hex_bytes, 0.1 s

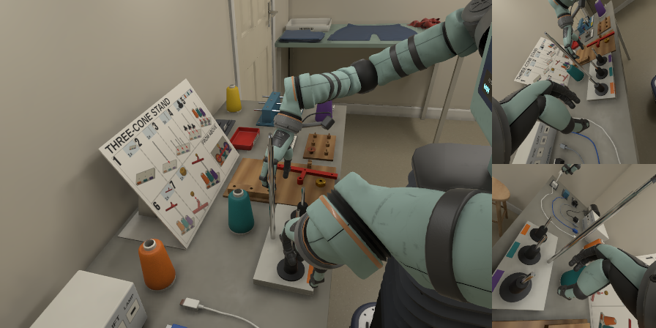R 45 453 606, 0 100 -1, -67 -1 -74, 40, tips 13 13 105, 20 66 106, 5 65 105. L 58 385 303, 1 100 0, 41 0 -91, 32, tips 13 -17 105, 20 -62 106, 5 -62 105. Base. Camera 587, -4 55 83, 100 7 0

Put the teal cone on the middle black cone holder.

73F8C17F08087F57A67FE8008008008008008008008008008008008008008008009A2800800800800800800800800800800800800
